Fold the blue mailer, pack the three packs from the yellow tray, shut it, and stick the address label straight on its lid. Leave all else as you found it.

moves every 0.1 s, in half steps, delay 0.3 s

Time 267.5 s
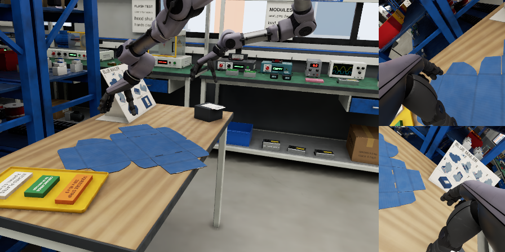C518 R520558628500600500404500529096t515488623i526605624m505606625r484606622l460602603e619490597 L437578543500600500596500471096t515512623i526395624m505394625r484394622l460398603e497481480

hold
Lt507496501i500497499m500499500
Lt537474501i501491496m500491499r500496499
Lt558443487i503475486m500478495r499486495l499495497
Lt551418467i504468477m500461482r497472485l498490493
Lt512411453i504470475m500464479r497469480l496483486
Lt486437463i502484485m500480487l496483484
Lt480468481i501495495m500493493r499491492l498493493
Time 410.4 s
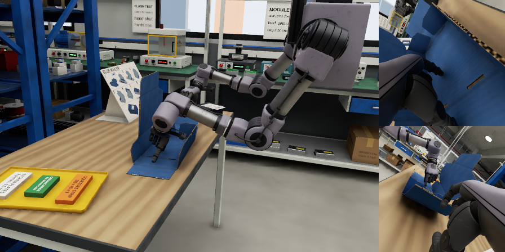C518 R503598633480588458461453421033t515515612i524581616m505543580r489539568l473538560e591566639 L475616533467594508487504401070t515512623i526397625m505457575r489460566l473463559e563581498

Rm500520500r498526502 Lt504491503
Rt500498500r499511498l496517494
hold
R504504500t500509502i500497501m500494500r500499499l502493504
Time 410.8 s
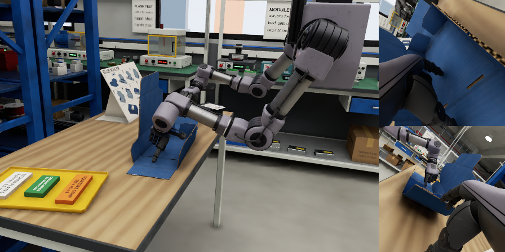C518 R503598633480588458461453421096t515490623i526604625m505599626r485595623l464585609e591566639 L475616533467594508487504401070t515512623i526397625m505457575r489460566l473463559e563581498

R504510498t500512501i499493501m500489500r501492500l502492504
R503514495t500512501i499490501m500487500r501489500
R503514495t500509500i499491500m500489500r501489500l501496502 Lt503492502
R504514498t500509500m500490500r501489500l501496501
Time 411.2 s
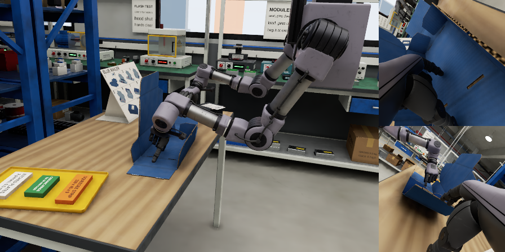C518 R503598633480588458461453421096t515489623i526605625m505605625r484604621l461600604e591566639 L475616533467594508487504401069t515511623i526397625m505457575r489460566l473463559e563581498

R504514498t500511500i500495499m500489500r501489500l501494501
R502514497t500512500i499493499m500489500r501489500l502491501
R502514497t500511500i499490500m500489500r501489500l502491500
R502512497t500503500i499489500m500495500r500495500l501496500
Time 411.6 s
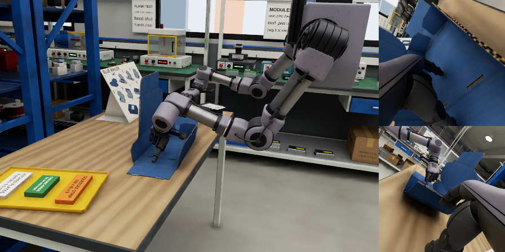C518 R503601632480588458461453421073t515503624i525593626m505590625r485590621l463590609e591567638 L475616533467594508487504401070t515512623i526397625m505457575r489460566l473463559e563581498

R503514495t500502500i499489500m500496500r500496500l501497500
R503514495t500502500i500495500l501497500
R505514496t500503500i500496500
R504512498t500506499i500497499m500498499r500499500
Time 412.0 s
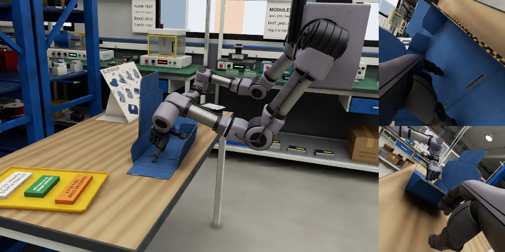C518 R502603631480588458461453421049t515516624i524582626m505577625r487577622l465579609e590567637 L475616533467594508487504401070t515512623i526397625m505457575r489460566l473463559e563581498

R502514497t500500499i500499500m500499500
R499508478495496504500t500501500
R494498440483488508500t500499501
R490490409473482509500
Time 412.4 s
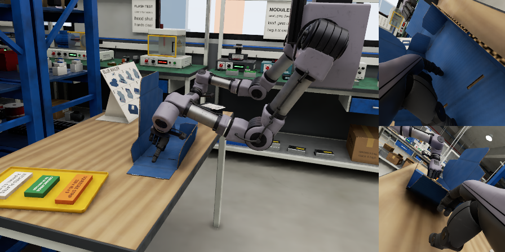C518 R502606630480588458461453421042t515518624i523575625m505575625r487576622l466576609e590568636 L475616533467594508487504401070t515512623i526397625m505457575r489460566l473463559e563581498

R486482397470478510500 Lt504492502
R486476407473480509500m500501500
R488474420477484507500
R490476428479488504500
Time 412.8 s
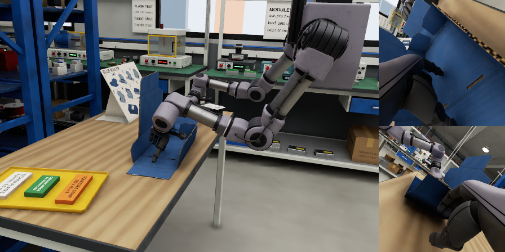C518 R500606619479582446470442424042t515519625i523576626m505575625r487576622l466576609e587570631 L475616533467594508487504401070t515512623i526397625m505457575r489460566l473463559e563581498

R493478439483494504500 Lt504493502
R494484449489498503500i500501500
R494490452493500500500
R493498458499502502500i500502500
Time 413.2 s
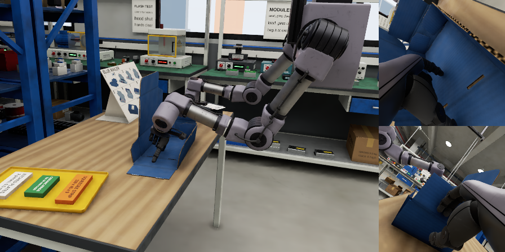C518 R497600600483570430483428433041t515519625i523574625m505575625r487576622l466576609e580572622 L475616533467594508487504401070t515512623i526397625m505457575r489460566l473463559e563581498

R493512465506508506500 Lt503494502
R491522476514514508500
R491528485520518513500i500503500 Lt503494501
R491530492525522517500
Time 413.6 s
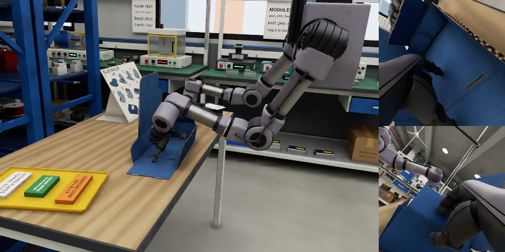C518 R495597590482566427484424436041t515519625i523573625m505575625r487576622l466576609e580574617 L475616533467594508487504401070t515512623i526397625m505457575r489460566l473463559e563581498

R491530495528522519500i500499500m500499500
R494526494529520518500 Lt503495501
R493522496531520519500i500496500m500497500
R494524494533518518500t500504499i500498500m500499500r500497500l500498500
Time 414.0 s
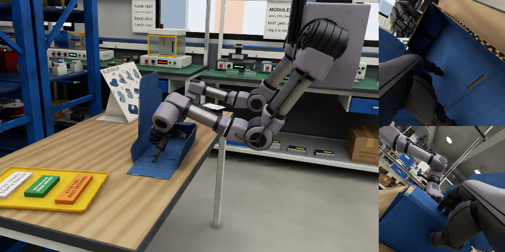C518 R491601587467572439483432429044t515519625i523578625m505577625r487576622l466576609e586579612 L475616533468594508487504401070t515513622i526397625m505457575r489460566l473463559e563581498

R494524494534518516500t500509499i500495500m500498500l501497500 Lt503496501
R495524492534516516500i499494500
R495516492533512518500t501506499
R495514492533510518500
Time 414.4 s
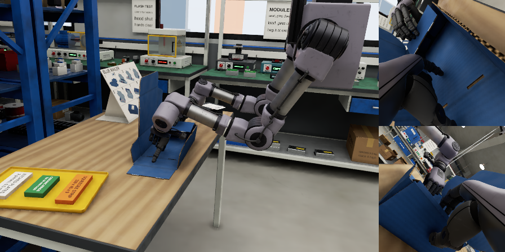C518 R488604586449576460482445419046t515519625i524581625m505578625r487575622l466576609e592583605 L475616533467594508487504401070t515512623i526397625m505457575r489460566l473463559e563581498

R495514492534510516500i500496500
R495516492536510517500t500506499
R496516495536508515500t500508499i500494500m500499500
R500518504537506509500t500509499
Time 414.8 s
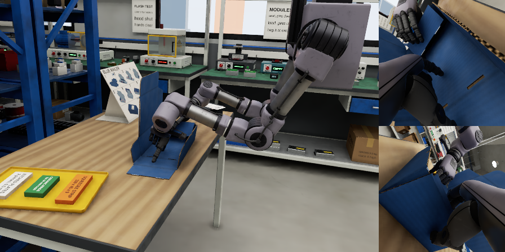C518 R487607586436575484479463409042t515521624i523579625m505576625r487573621l466573609e597587594 L475616533467594508487504401070t515512622i526397625m505457575r489460566l473463559e563581498

R500518519539502501500t500510498i499492499
R501520524535500496500m500498499
R504520521522502495500t500507498m500497499
R503522518t500506499i499486500
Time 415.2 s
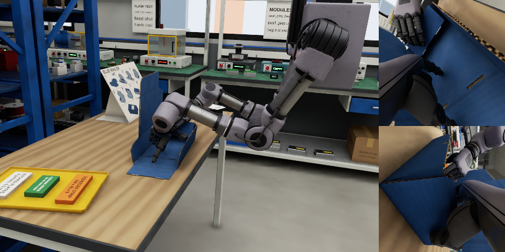C518 R485608586428569506477484404042t516522624i524582625m505576625r487573621l466573609e599587581 L475616533467594508487504401070t515512623i526397625m505457575r489460566l473463559e563581498

R504522517509502496500
hold
hold
hold
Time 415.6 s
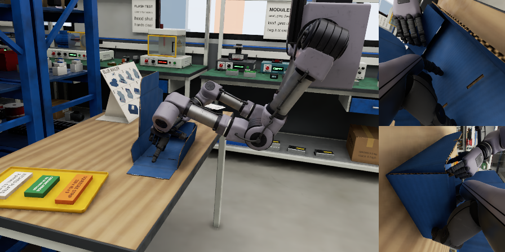C518 R485608588428568514477496403041t516528623i524588624m505579625r487573621l466573609e597587578 L475616533467594508488504401070t515511623i526396625m505457575r489460566l473463559e563580499

Lt504497500
hold
hold
hold
Lt504496502
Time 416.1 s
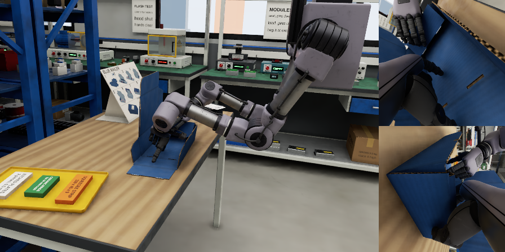C518 R485608588428568514477495403040t516528623i524588625m505580625r487573621l466573609e597587578 L475616533467594507488504401070t515512623i526396625m505457575r489460566l473463559e563581499

hold
hold
Lt504496501
hold
hold
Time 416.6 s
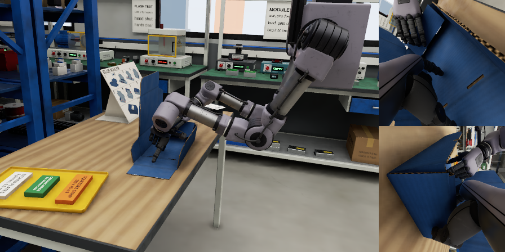C518 R485608588428568514477495403040t516529623i524588625m505580625r487573621l466573609e597587578 L475616533467594508487504401070t515512623i526397625m505457575r489460566l473463559e563580499

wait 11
R505526515507502497500
R508530514504502498500
R508528514504502498500
hold
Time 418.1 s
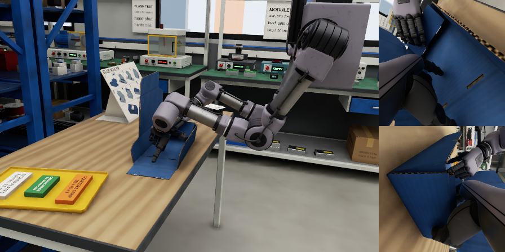C518 R485608588428568514477495403040t516529623i524588625m505580625r487573621l466573609e597587578 L475616533467594508488504401070t515511623i526396625m505457575r489460566l473463559e563580499

hold
hold
hold
hold
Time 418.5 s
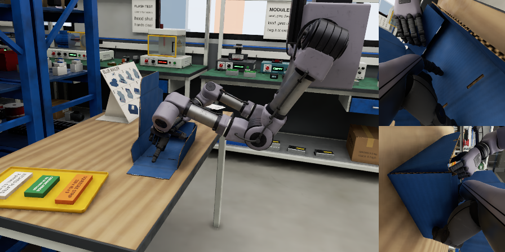C518 R485608588427567512477492403040t515529623i524588625m505580625r487573621l466573609e599587580 L475616533467594508487504401070t515511623i526396625m505457575r489460566l473463559e563580498

hold
R508528517506502494500
R510528522503502495500
R510526522500502496500
R511524521497502498500
R509522520494502499500
R509518520491502499500 Lt503497500
R509516520490502501500
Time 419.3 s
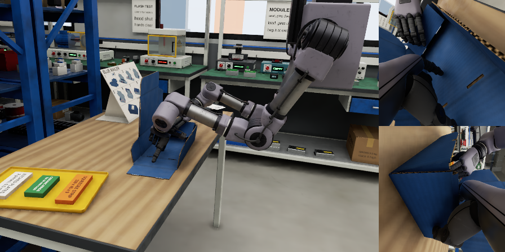C518 R485608589427567509477489403040t515531623i524589625m505582626r487573621l466573609e599588582 L475616533467594507487503401069t515511623i526396625m505457575r489460566l473463559e563580499

R509514520490502501500
R507510519490500501500r500498500
R508506521490500501500t500502500r500498500 Lt503496501
R508506521490502501500t501503499i498482499
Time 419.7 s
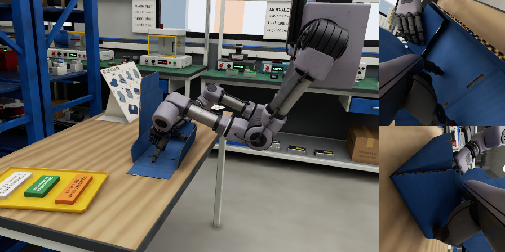C518 R486609589425566502477478405040t515532622i524590625m505583626r487573622l466573609e602588588 L475616533467594507488503401070t515511622i526396625m505457575r489460566l473463559e563581499

R507506519490502501500t501504499i498482499m500491498
R507506516490500501500m500490498r500497499
R508506517490500501500t500504498i499483499
Rt500505498i499483499r500496499
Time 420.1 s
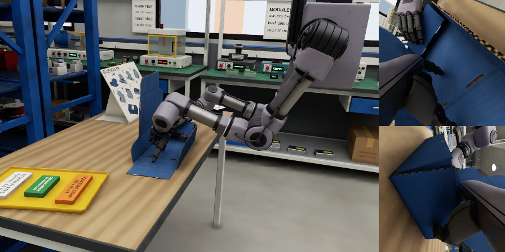C518 R486609590424565496478468408037t516533622i524588625m505582626r487575622l466573609e603588593 L475616533467594507488503401070t515511622i526395625m505457575r489460566l473463559e563580499

R508506514498502499500t500506498i499483499
Rt501506498m500490498
Rt501507498i499482498 Lt504497501
Rt501508497
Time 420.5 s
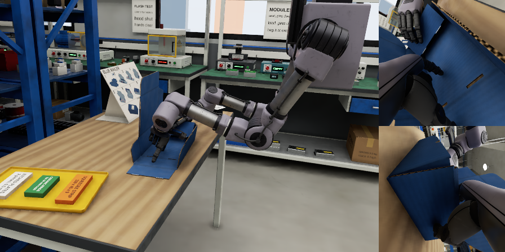C518 R486609590423563491478461411034t516535621i524586625m505581626r487575622l466573609e604588596 L475616533467594507488503401070t515511622i526395625m505457575r489460566l473463559e563580499

Rt501509497i499482498m500490498
Rt501510497i499481498r500495499
Rt501510497m500489498
Rt502511496i498480498
Rt502512496i498479498
Rt502513495m500488497
Rt502514494i498478497r500495499
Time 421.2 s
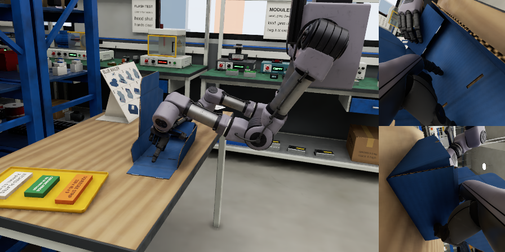C518 R486609590423563491478460411032t515536621i524585625m505580626r487575622l466573609e604588596 L475616533467594507488503401069t515511622i526395625m505457575r489460566l473463559e563580499

Rt502515494r500494499
Rt502516494i498477497
Rt502516493m500487497
Rt503517492i498476496
Rt503518492 Lt505498501
Rt503519492i498475496m500486497r500494499
Rr500493499
Rt503521491i498474496
Rt504522490i498474495m500486496
Ri498473495m500485496
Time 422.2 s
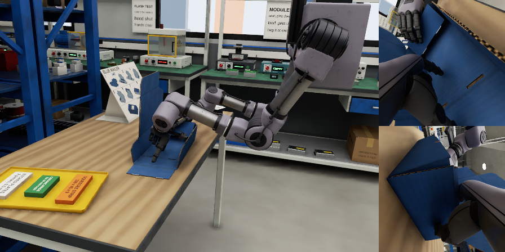C518 R486609590423563491478460411030t515537621i524584626m505580626r487574622l466573609e604588596 L475616533467594507487503401070t515511623i526396625m505457575r489460566l473463559e563580499

Rt504523489r500492498
Rt504524488i498472494
Rt504525488m500484496
Rt505527486i498469493m500482495l500498500
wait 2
R506506506498500499500t504521490i498477496m500487497r500494499
R504504498496500500500t501507497i499492499m500495499r500498500
R502502489493502500500t500501500i500501500m500501500r500501500l500501500
R502502482493502500500t500501500l500502500
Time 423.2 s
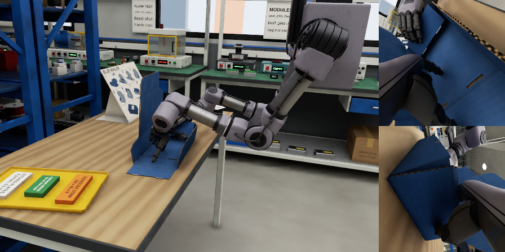C518 R486609590423563490478460411029t515537621i524583625m505579626r487574622l467572609e604588596 L475616533467594507487503401069t515511623i526396625m505457575r489460566l473463559e563580499

R499500478492500502500t501502499i500502500m500502500r500502500
R497502475492498502500t501503499i500501500m500502500r500502500l500502500 Lt505496501
R496506479t502504498i500503500m500504500r500504500l499504500
R499510483496500500500t504501500i501506500m500505500r500505500l498507500
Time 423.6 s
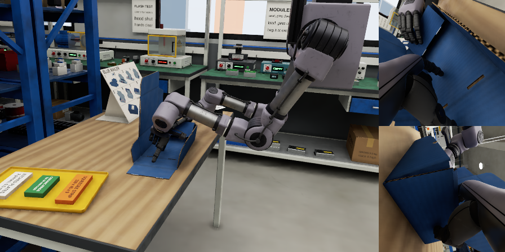C518 R486608588423562489478456413037t513530623i524584625m505580626r487575622l467573610e604588595 L475616533467594508487504401070t515513622i526398625m505457575r489460566l473463559e563581498

R501512487t506495501m500502500 Lt504495501
R500514488t507491502i500504500
R502514489t507492501m500498499
R502514492t503499501i500499501m500497500 Lt503496501
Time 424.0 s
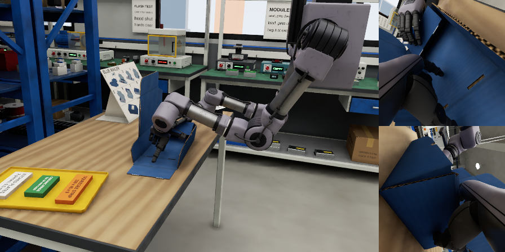C518 R485608586422561487478454414050t511522623i524590625m505584626r486579622l465579610e604588593 L474616533467594508487504401070t516513622i526398625m505457575r489460566l473463559e563581498

R504514493t500508500i500497501m500499500r500502500l500502500
R504512493t500524497i499489501m500497500
Rt503540490i499481499m500493499
Rt506549482i498476497m500489497
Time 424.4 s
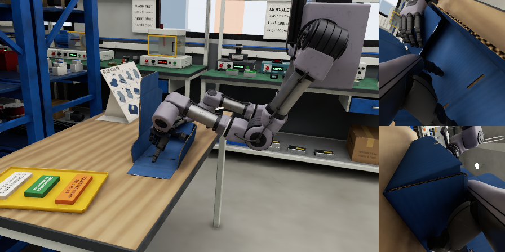C518 R484610585422561486478453414062t515511624i525592626m505583625r486580622l465581610e604588592 L474616533467594508487504401070t516513622i526397625m505457575r489460566l473463559e563581498

Rt507544485i499485498m500491498 Lt503495501
Rt506538488m500492499r500498500l500498500
Rt505528493i501500500m500498501r501494500l501495500 Lt502495501
Rt504520496i501505500m500502501l501495500
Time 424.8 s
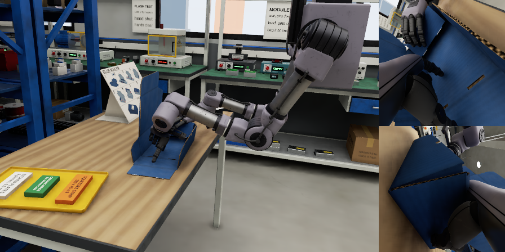C518 R485611586423563488477454414041t512519624i523575625m505575623r486582622l465582610e604588592 L474616533467594509487505401070t516513622i526399626m505457575r489460566l473463559e563581498

Rt504515498i501507501m500503501
Rt503514498i501505500r500499500
R504504490t502507499i500499500m500499500r500501500 Lt502495501
R503504495t500502500i500495500m500497500l500501500
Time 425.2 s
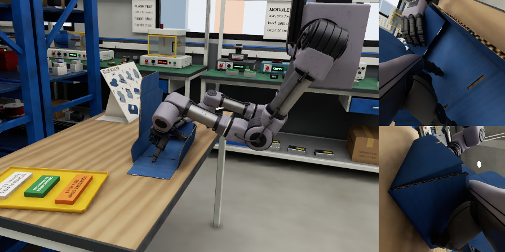C518 R485611586423563488476454414043t512518624i523578625m505574624r487577622l466578610e604588592 L475616533467594508487505401070t516513622i526398625m505457575r489460566l473463559e563581498

R502508497i500496500m500498500r500502500l500502500
R504510498t500502500i500498500r500502500l499503500
R506512499i500500499m500501500r500502500
R506516499t501501499i500502499m500502499r500503500l499503500
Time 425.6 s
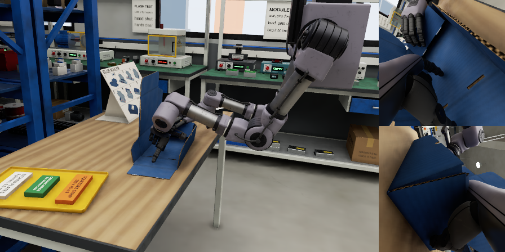C518 R485610585423562487477454414047t512514625i523579626m505575625r487577622l466577610e604588592 L474616533467594508488504401070t515513622i526398625m505457575r489460566l473463559e563581498

R504518498t501497500i501506500m500507500r499506500l499503500
R505520496t503493499i501510500m500511500r499509500l498508500
R505522496t504490499i501513500m500513500r499509500l498509499
R505524496501498503500t503493500i501511500m500507501r500505500l499505499
Rt501498501m500501501r500501500
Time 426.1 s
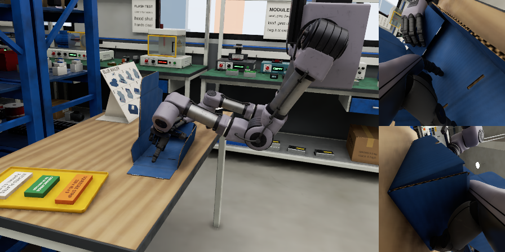C518 R485611585423562486477453415051t512513624i524581625m505577624r486581622l465582610e604588593 L474616533467594508488504401070t515513622i526398625m505457575r489460566l473463559e563581498

Rt500502501r500499500l500499500
Ri500497500r500498500
Ri499494500l500498501
Ri499493501 Lt502495501
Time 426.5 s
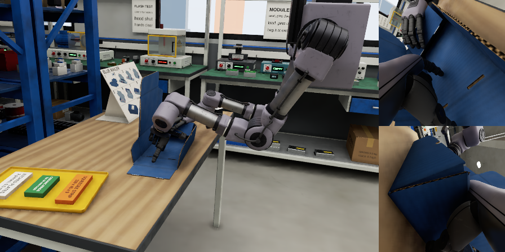C518 R485611585424564486477454414072t515504624i525595625m505588625r485589622l463589609e603588592 L474616533467594508488504401070t515513622i526398625m505457575r489460566l473463559e563581498

Lt501495501
Ri500496501l500500499
Ri500500499m500499500
R506522499t500503500i500502500m500496500r500496500l501498500
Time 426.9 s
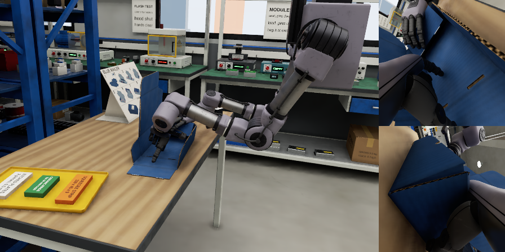C518 R485611585424564486477454414067t515507625i525591625m505587626r486587622l463588609e603588592 L474616533467594508488504401070t515513622i526398625m505457575r489460566l473463559e563581498

R504524500t500507500i500499500m500498499l500498499
R504526500t501522498i499489501m500495499
R504528500t502536492i499480499m500491498
R506530499t503535492i499482499
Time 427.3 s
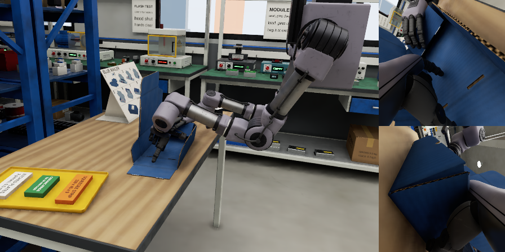C518 R485611585424564486477454414066t515507625i524590625m505585626r486587622l464584610e603588592 L474616533467594508488504401070t515513622i526398625m505457575r489460566l473463559e563581498

R506530494t503532492i499484498m500490499r500499500l500499500
R505530491t502523495i499491498r500495500l501496500
Rt502516497i500496499m500497500r501492500l502493500
Rt502511499i500501500m500500501r501492500l502493500
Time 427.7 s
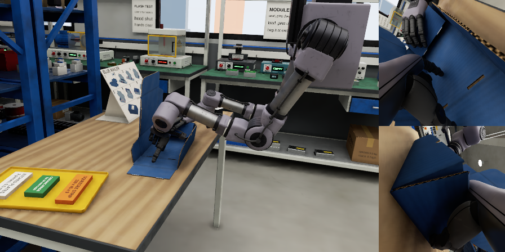C518 R485612586425565487475455414045t514517624i523578626m505577624r486584622l464583609e603588592 L474616533467594508488504401070t515513622i526398625m505457575r489460566l473463559e563581498

Rt502507499i500502500m500501501
Rt502505499i500503500
R504530493t501504499i500503500m500501500
Rt501504500
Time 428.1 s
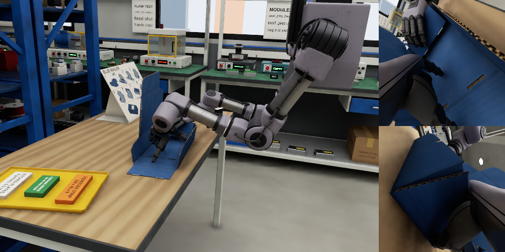C518 R485612586426566488474455415043t514517624i523576625m505574624r487576622l466577609e603588592 L474616533467594508488504401070t515513622i526398625m505457575r489460566l473463559e563581498

Rt501505500
R506530494503496511500t502518497i500494499m500496499
R505530496508496510500t504534491i499485498m500491498
R505530496512498507500t505546483i498478496m500488497
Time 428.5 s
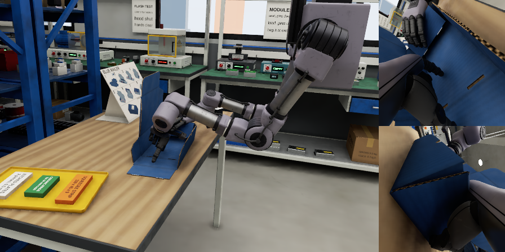C518 R485612586425565487475455414048t514515624i523580625m505576625r487574622l466575609e603588592 L474616533467594508488504401070t515513622i526398625m505457575r489460566l473463559e563581498

R507530497512498507500t505544483 Lt501495501
R505528496511496509500t506545481i498481495m500488497r500497500l501497500
R505526496513494510500t506544481i498481494m500487497r501494500l501494500
R505526496513494510500i498480494m500486497r501492500l502492500
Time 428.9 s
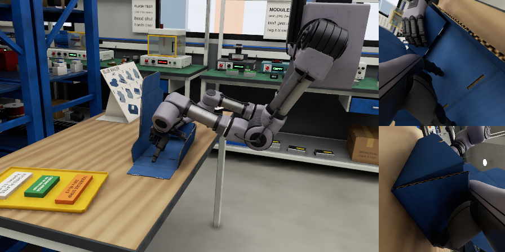C518 R485612586426567491474460412036t514521624i523572625m505571624r487574622l466575609e603588590 L474616533467594508488504401070t515513622i526398625m505457575r489460566l473463559e563581498

R505526496513494510500t506540482i499482495m500488497
R506526499513494510500t505535486i499485496m500490497r500494498
R506526499514496508500t503528490i499489497m500492498r500495498
R507526500515498507500t502523493i499491498m500493499r500496499
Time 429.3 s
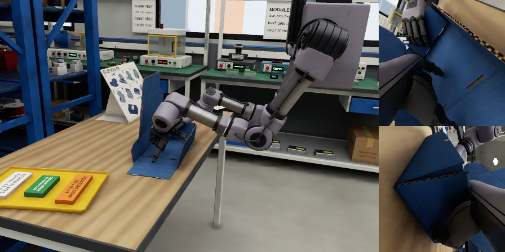C518 R485613587428569497473469409028t514526624i523569624m505569624r487569622l467570609e602588588 L474616533467594508488504401070t515513622i526398625m505457575r489460566l473463559e563581498

R506524501515498507500t501518495i499493499m500494499r500498500
R508524502513498506500t501515496i500494499m500495499
Rt500512497i500495499m500495499
hold
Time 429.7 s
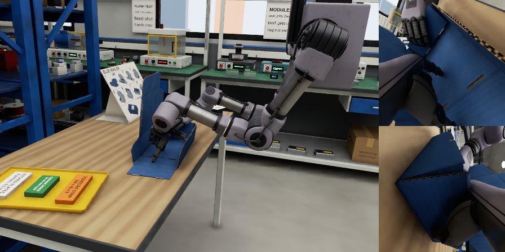C518 R485613587428569502475476406028t516527624i523571625m505569625r487567621l468567609e600588586 L474616533467594508488504401070t515513622i526398625m505457575r489460566l473463559e563581498

Rt500516495i499492498r500497499
Rt501522493i499489498m500492498
Rt502524492i499487498r500496499
Rt502525491i499487497m500491498
